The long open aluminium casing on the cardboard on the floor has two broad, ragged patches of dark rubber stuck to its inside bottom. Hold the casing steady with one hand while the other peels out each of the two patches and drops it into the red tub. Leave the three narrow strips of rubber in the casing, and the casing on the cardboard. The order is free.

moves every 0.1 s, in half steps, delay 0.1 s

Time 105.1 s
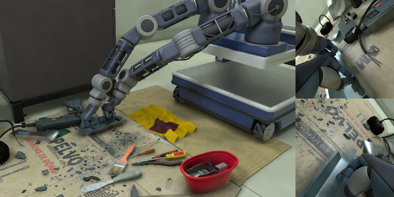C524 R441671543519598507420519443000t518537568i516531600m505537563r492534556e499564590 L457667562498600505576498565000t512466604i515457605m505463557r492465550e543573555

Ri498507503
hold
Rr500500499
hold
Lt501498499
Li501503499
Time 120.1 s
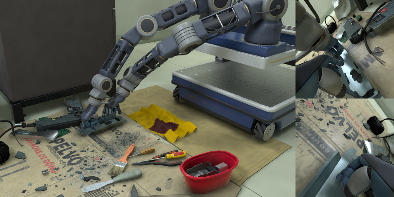C524 R441671543519598507421519443000t518537568i516531600m505537563r492534556e499564590 L461662561493599507574500567061t513510603i513411604m505463562r492466556e540564546

L480524496503496500500t500491499i500509499
L483528499501496498500t500486495i500511497
L488526498501496498500t500486490i500513491
Ri498506503 L494524498t500488487i500511487
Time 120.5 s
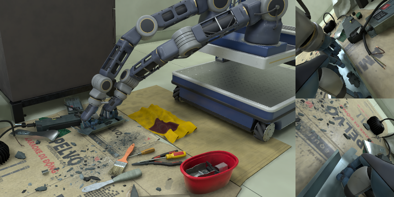C524 R441671543519598507421519443000t518537568i516531600m505537563r492534556e499564590 L457666561494599508572499569044t513499602i513422603m505463562r492466556e541570552

L497522500500498500500t500494498i500505499r500500499
L498520499t500500498i500501496r500501500
Ri498507503 L500516500t500499499i500501499r500500499
L500514500t500493498i501508496m500500498r500500498
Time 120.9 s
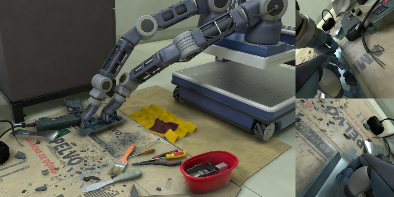C524 R441671543519598507421520443000t518537568i516531600m505537563r492534556e499564590 L457670560494599509571498570033t513492595i513430596m505463562r492466555e544576558

Rr499500500 L497512500t500498496i500501497m500500501r500499500
L500512500t500497499i500504498m500500499
L500510500t500492498i501508496m500500498r500500498
L500510500t500502499i500498499m500500501r500500501
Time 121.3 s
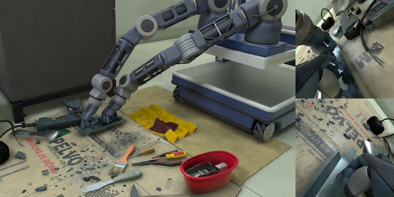C524 R441671543519598507420520443000t518537568i516531600m505537563r491534556e499564590 L457672560494599509571498570027t513488592i513434592m505463562r492466555e545579562

Ri498506503r501500500 L503512500t499503499
L507514498500500497500t499506499m500500502e508512528
L504512501501500498500t499506500e510516532
Ri499505503 L500510503t499507500
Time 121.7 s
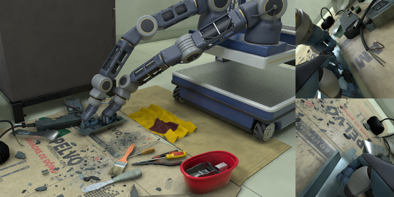C524 R441671543519598507420519443000t518537568i516531600m505537563r492534556e499564590 L457673560495599509571498570026t513487590i513433590m505464562r492466556e546580566

L502510504i499498501
Lt500506500
hold
hold
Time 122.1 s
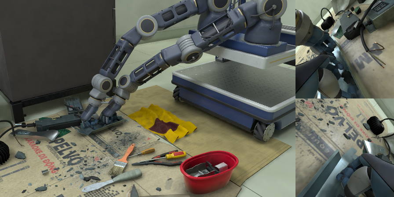C524 R441671543519598507420519443000t518537568i516531600m505537563r492534555e499564590 L456672560494599509571498570031t512491591i513431591m505463562r492466556e547582568

Lt501503499i500499501
Lt501502499
Ri498506503
Lt501500499
Ri498507503
Lt501500499
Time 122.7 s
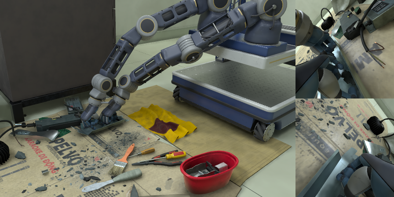C524 R441671543519598507420519443000t518537568i516531600m505537563r492534555e499564590 L456672560494599509571498570033t512492591i513431591m505463562r492466556e547582568

Lt502499499
Lt501495499i500505500
hold
Lt500495500
Lt500496500i500505500
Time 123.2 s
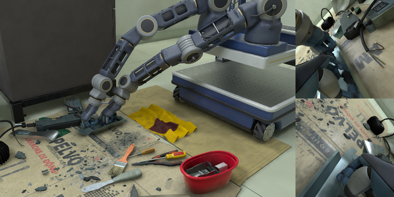C524 R441671543519598507421520443000t518537568i516531600m505537563r492534555e499564590 L456673560493599509571498570027t513488590i513433591m505463562r492466556e547582569

Ri498506503r499501500 Li500505501
Lt500497500
Lt500497500i500504501
Li500504501
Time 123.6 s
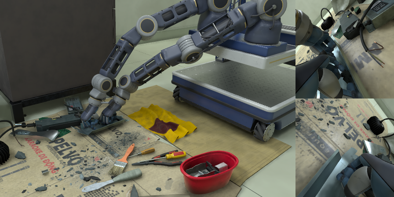C524 R441671543519598507420520443000t518537568i516531600m505537563r491534555e499564590 L456673560494599509571498570022t513485590i514439591m505463562r492466556e547582569

Ri499505503r501499500 Li501504499m500500499r500500499
Lm500500498r500500498
Lt500496499i501505499
Lm500500498r500500498
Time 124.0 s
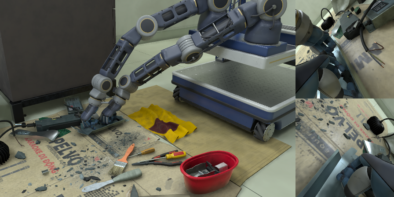C524 R441671543519598507420519443000t518537568i516531600m505537563r491534555e499564590 L456673560494599509571498570021t514485590i514439591m505463562r492466555e547582569

hold
Lt500495499i501506499m500500498
hold
Ri498506503 Lt500494498i501508498r500500499
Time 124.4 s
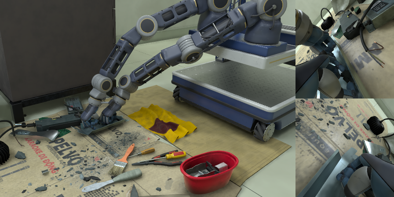C524 R441671543519598507420519443000t518537568i516531600m505537563r492534555e499564590 L456673560494599509571498570021t514484591i514439591m505463560r492466553e547582569

hold
Lt500492498i501509498m500500499r500500498
Ri498507503 L503506503e490486490
L502500501t501491498i502510497m500500499e477464478
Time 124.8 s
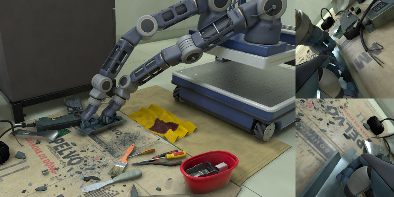C524 R441671543519598507421520443000t518537568i516531600m505537563r492534555e499564590 L456673560494599509571498570021t514484590i514439591m505463558r492466552e547582569

L503494500e473454476
Rr500501500 L503486497500500500500t501489497i502512496m500500498r500499499
L500478500i502513495r500499498
L498470499t500491497i501511496m500500497
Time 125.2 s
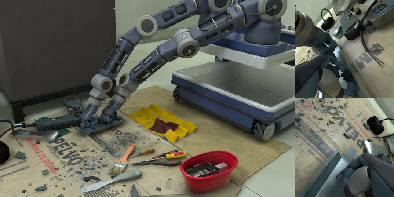C524 R441671543519598507421520443000t518537568i516531600m505537563r492534555e499564590 L457671561494599509571498570020t514484591i514439592m505463557r492466551e542573564

L498474499r500499498
Lt500490497m500500498r500499498
Ri498506503r500500501 Lm500499498
hold
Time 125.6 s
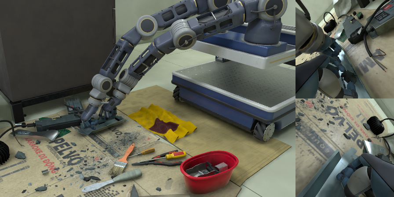C524 R441671543519598507421520443000t518537568i516531600m505537563r492534555e499564590 L457666561494599509571498570020t514484591i514440592m505463554r492464548e538564561

Rr500499501 L501502498
hold
Ri499505503
hold
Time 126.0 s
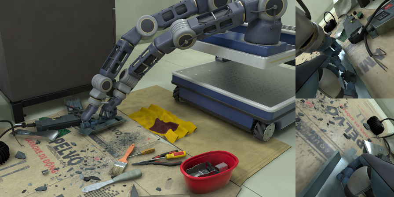C524 R441671543519598507420519443000t518537568i516531600m505537563r492534556e499564590 L457666560494599509571498570021t514484591i514440592m505462553r492464547e538564561

Rr500500499
hold
hold
hold
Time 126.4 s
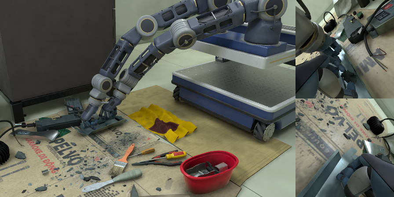C524 R441671543519598507420519443000t518537568i516531600m505537563r492533556e499564590 L457666560494599509571498570021t514484591i514440592m505462553r492464547e538564561

Ri498506503r500501500
hold
Ri498507503
L504494498503500503500
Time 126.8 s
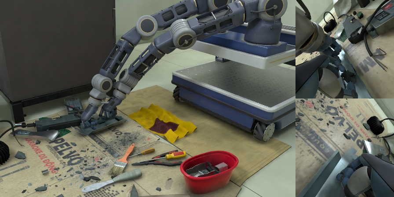C524 R441671543519598507420519443000t518537568i516531600m505537563r492534555e499564590 L457666560494599509571498570021t514484591i514440592m505462553r492464547e538564561

L516476490506500508500
L528462482512500510500
L536460475515500510500t500489496i502511496
L548456464513496513500t500488496i502512496r500500499
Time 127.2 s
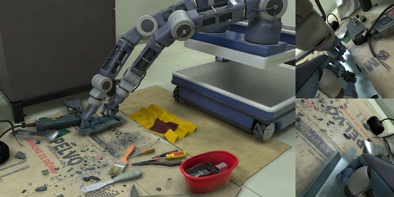C524 R441671543519598507420520443000t518537568i516531600m505537563r492534555e499564590 L460660558489598514572498570021t514484591i514440592m505462553r492464547e535552557

L561450451509492515500t500490497i502510497e507422413
Rr500500501 L567452444506488515500t500489496i502512495
L568458439504486514500t501486495i503514494
Ri498506503r500499501 L569462435500484513500t501484494i503516492
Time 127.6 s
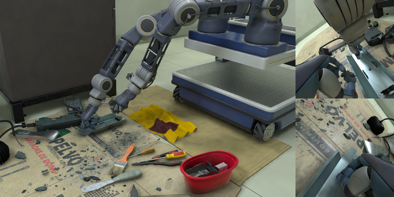C524 R441671543519598507420520443000t518537568i516531600m505537563r492534555e499564590 L472649548477595519567501574021t514484591i514440592m505462553r492464547e536535540

L571468432498484512500t501482493i503518491
L571474429500486513500t501481492i503519490
Ri499505503 L570480428500484513500t501480492i504520490e537484430
Rr500500499 L571484426498484512500t501481492i504519490e539488434
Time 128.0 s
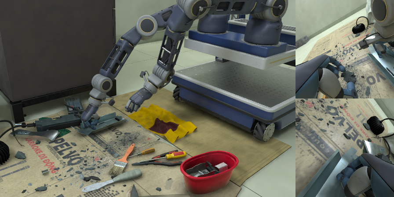C524 R441671543519598507420520443000t518537568i516531600m505537563r492533556e499564590 L488641533465592516558508581021t514484591i514440592m505462553r492464546e542527524

L571486426498484512500t501486495i503515493m500500499e541494438
Rr500501499 L571490426500484513500t500491497i502511496
L571492426500486513500
L572496425498486512500
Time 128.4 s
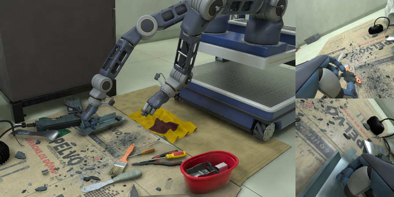C524 R441671543519598507420519443000t518537568i516531600m505537563r492533555e499564590 L503637517455589510546514588021t514484591i514440592m505462552r492464546e552525509

L571498423498484512500
Ri498506503 L569502425499484514500
L569504425499484514500
Ri498507503 L572506425500484513500
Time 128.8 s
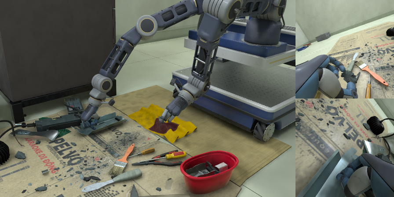C524 R441671543519598507420519443000t518537568i516531600m505537563r492534555e499564590 L519636500445584503534519592021t514484591i514440592m505462552r492464546e563527497

L571508423500484513500
Rr500500501 L571514423498484512500
L569516425498484512500
L567518425499484514500
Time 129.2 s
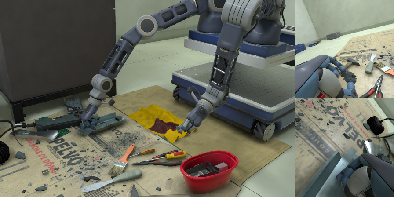C524 R441671543519598507420520443000t518537568i516531600m505537563r492534555e499564590 L534637482438578495520522595021t514484591i514440592m505462552r492464546e576531487

L567524425499484514500
L565528427498484512500
L561530431498486512500
Ri498506503 L551530444498488509500
